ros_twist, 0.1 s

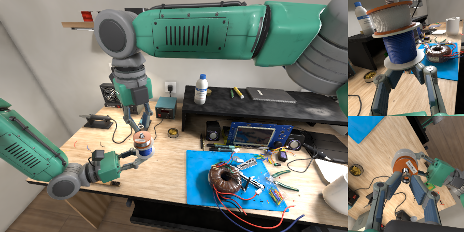R 408 135 291, 0 0 -100, -65 76 0, 16. L 407 143 160, 50 -87 0, -87 -50 0, 10. Base. Camera 131 12 530, 81 8 -59, 10 -99 0

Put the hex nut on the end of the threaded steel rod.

right_twist: {linear: {x: 0.004, y: 0.009, z: -0.016}, angular: {x: 0.00, y: 0.00, z: 0.00}}
right_gripper: {position: 0.000}
left_twist: {linear: {x: 0.000, y: 0.000, z: 0.000}, angular: {x: 0.00, y: 0.00, z: 0.00}}
left_gripper: {position: 0.000}
cmd_vel: {linear: {x: 0.000, y: 0.000}, angular: {z: 0.00}}
